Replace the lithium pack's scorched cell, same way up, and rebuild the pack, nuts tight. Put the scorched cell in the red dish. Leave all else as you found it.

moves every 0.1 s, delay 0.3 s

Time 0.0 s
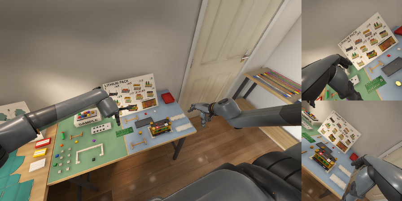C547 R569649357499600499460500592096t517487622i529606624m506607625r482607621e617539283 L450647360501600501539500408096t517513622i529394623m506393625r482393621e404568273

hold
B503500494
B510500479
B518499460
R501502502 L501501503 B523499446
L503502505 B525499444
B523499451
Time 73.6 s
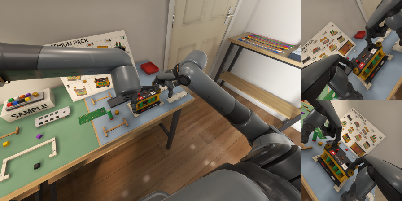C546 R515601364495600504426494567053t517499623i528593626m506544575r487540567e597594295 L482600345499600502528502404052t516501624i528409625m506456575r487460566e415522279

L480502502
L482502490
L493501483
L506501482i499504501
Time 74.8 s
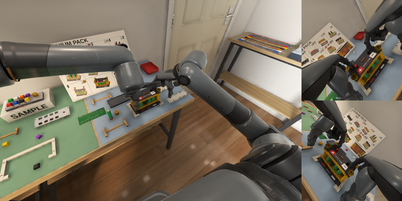C547 R515601364495600504425494566053t517499623i528594625m506544575r487540567e597594295 L483600349499600501528502404052t516501624i528409626m506456575r487460566e417523280

L493501483
Ri499491501 L506501481i499504501
L518501489i499505501
L524500499
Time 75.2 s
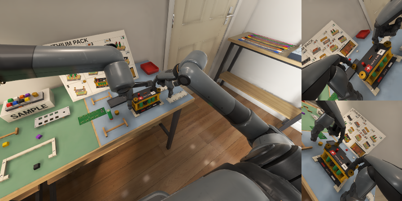C547 R515601364495600504425494566053t517499623i528593625m506544575r487540567e597594295 L476600348499600502528502404055t516501623i528404624m506456575r487460566e413524278

L517496501
L507491498i500498500
L503485500
R502511500 L504484504
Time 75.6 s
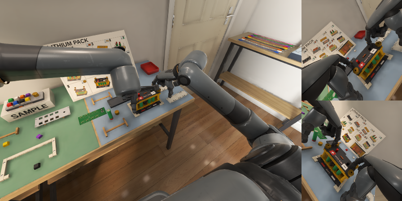C547 R515601364495600504426494567053t517499623i528593625m506544575r487540567e597594295 L482600344499600502528502404052t516501624i528409625m506456575r487460566e414522278

R503501500 L503491505
R502490501
R501481501i499493501
R500478500i501503500
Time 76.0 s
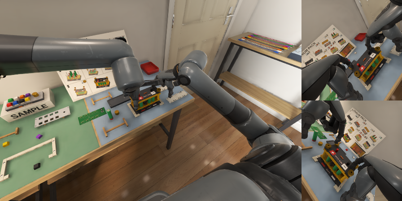C547 R515601364496600504426495567053t517499623i528593625m506544575r487540567e597594295 L484593344499600502528502404053t516501624i528407625m506456575r487460566e416520278

R500485498i501507499 L500499499
R500493499i501507499
hold
hold
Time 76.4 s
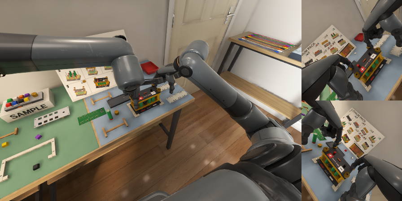C547 R516594364499600502426498567050t517499623i527587626m506544575r487540567e597591299 L484593344499600501528501404053t516501624i528407625m506456575r487460566e416520277

Ri500501500
hold
hold
hold
hold
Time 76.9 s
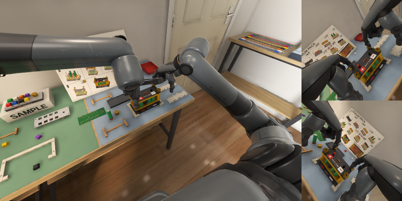C547 R516593364499600501426499567053t517499623i528593625m506544575r487540567e596590300 L484593344499600501528501404053t516501624i528407625m506456575r487460566e416519277

L500500499
R500499498 L499499498
L499499498
hold
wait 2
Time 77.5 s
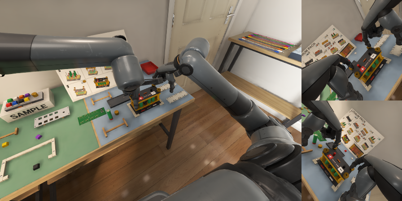C547 R516593363499600501426499567053t517499623i528593625m506544575r487540567e596590300 L484593343499600501528501404053t516501624i528407625m506456575r487460566e415519277

Li500498500m500500502
Lt500503500i501495500m500498516
Lt500508499i501490499m500480538
Lt501510498i501489498m500456545
Lt501509498m500445531
Lm500456512
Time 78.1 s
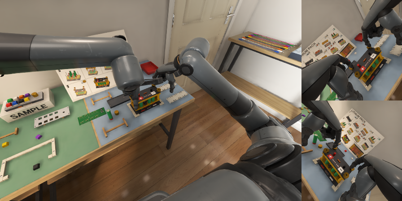C547 R516593363499600501426499567053t517499623i528593625m506544575r487540567e596590300 L484593343499600501528501404055t516502623i528405625m506456579r487460566e415519277

Lm500475502
Lt500501500m500490500
hold
hold
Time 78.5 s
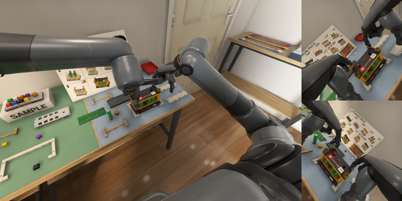C547 R516593363499600501426499567053t517499623i528593625m506544575r487540567e596590300 L484593343499600501528501404096t517512622i529394623m506403625r487460566e415519277

hold
Ri500501500m500500501
Rt500497500i500505500m500502513
Rt500492500i501509500m500516535
Rt500489499i501510499m500547546
Rt500491498i501508498m500552535
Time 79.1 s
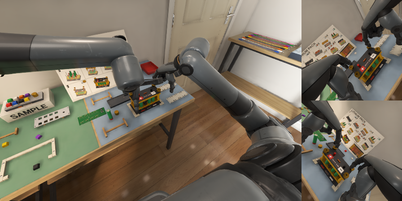C547 R516593363499600501426499567053t517499623i528593625m506544575r487540567e596590300 L484593343499600501528501404096t517513622i529394623m506393625r487460566e415519277

Rm500543514
Rm500525501
hold
hold
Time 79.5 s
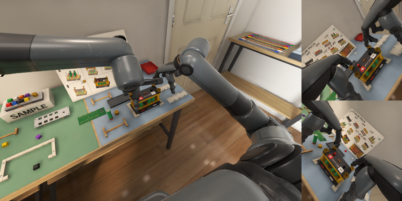C547 R516593363499600501426499567088t517489623i529605624m506582624r487540567e596590300 L484593343499600501528501404096t517513622i529394623m506393625r487460566e415519277

hold
hold
R497501500500502500500t500510502i500498501m500497500 L501500502500507500500t500490502i499507501m500502500
R495501501500505501500t500515502i499492501m500492500 L501501504500514500500t500484502i499513501m500508500
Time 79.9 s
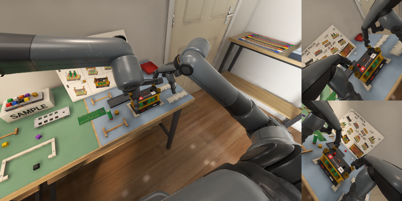C547 R516593363499600501426499567096t517487622i529604624m506607625r487540567e596590300 L484593343499600501528501404096t517513622i529394623m506393625r487460566e415519277

R494501501500506501500t500518501i499489500m500488500 L500501504500516500500t500482502i499515501m500511500
R494501501500506500500t500513500i499489500m500488500 L500501504500516500500t500487500i499513500m500511500
R494501501500505500500t500512500i499490499m500488500 L501501504500516500500t500488500i499512500m500512500
R494502501499505500500t500513500i499488500m500488500 L500501505500516500500t500486500i499512500m500512500
